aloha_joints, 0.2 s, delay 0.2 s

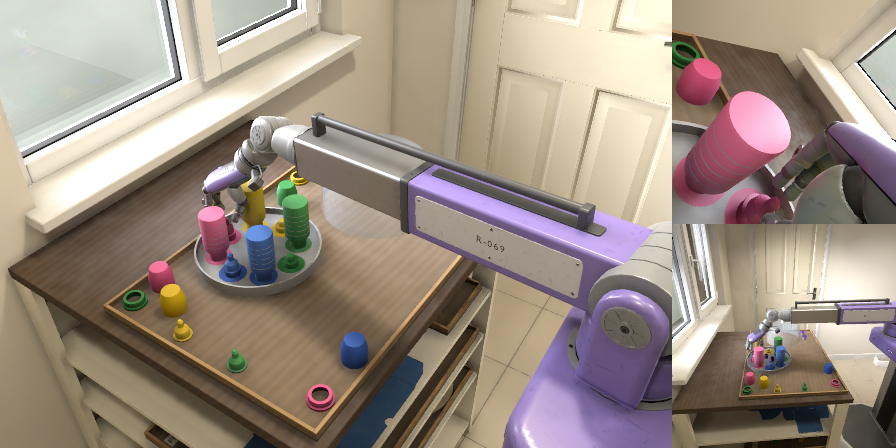R joints 9 86 222 23 -53 -44, 847 -52 77, 5 -4 -100, 90 44 3, 22, tips 15 30 122, 21 68 123, 4 66 123, -13 66 120, -28 79 107. Torso joints 688. Base. Camera 37 669 856, 47 -64 -61, -82 -57 -3
[0.152, 1.496, 0.222, 0.403, -0.931, -0.773, 0.24, 0.015, 0.030, 0.122, 0.021, 0.068, 0.123, 0.004, 0.066, 0.123, -0.013, 0.066, 0.120, -0.028, 0.079, 0.107, 0.688, 0.000, 0.000, 0.000]

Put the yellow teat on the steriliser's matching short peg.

[0.139, 1.599, 0.215, 0.358, -1.016, -0.692, 0.24, 0.015, 0.028, 0.122, 0.020, 0.067, 0.123, 0.004, 0.067, 0.123, -0.013, 0.068, 0.120, -0.027, 0.074, 0.108, 0.688, 0.000, 0.000, 0.000]
